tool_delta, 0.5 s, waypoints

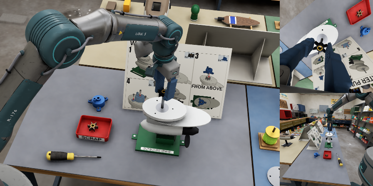R 99 912 872, 0 100 -1, -57 1 82, 36. Base. Camera 1192, 2 73 68, 100 -3 0

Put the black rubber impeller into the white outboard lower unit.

R500500516500500500499 B500500500
